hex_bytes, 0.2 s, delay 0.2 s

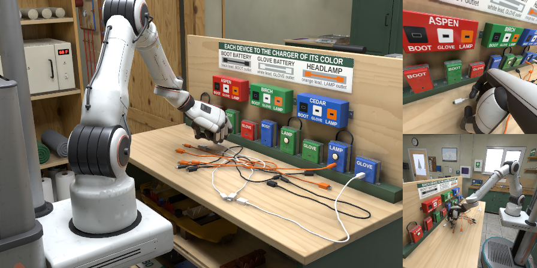R 30 537 1654, 5 90 44, 99 1 -14, 12, tips 24 42 154, 25 89 157, 9 62 106, -14 57 94, -30 56 84. Base. Camera 570, -1 30 95, 100 2 0

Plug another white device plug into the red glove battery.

800800800800800800EFD80182D7F87FC7E07F87FB7FF7FF8018017F380480280C800800800
